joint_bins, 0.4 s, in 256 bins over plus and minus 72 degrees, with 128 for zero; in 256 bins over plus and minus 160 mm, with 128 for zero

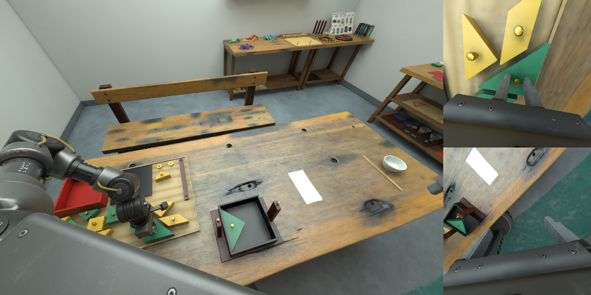R joints -25 132 21 113 -64 29 137, 433 -461 1209, 0 0 -100, 0 -100 0, 110. L joints 61 59 -121 125 -46 -42 -96, 244 357 815, 0 0 -100, -86 -51 0, 28. Torso joints 854. Base. Head 16 48. Camera 126 22 1548, 64 18 -74, 27 -96 0

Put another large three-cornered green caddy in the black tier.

128 128 128 128 128 128 128 255 128 128 128 128 128 128 128 0 128 128 128 128 128 128
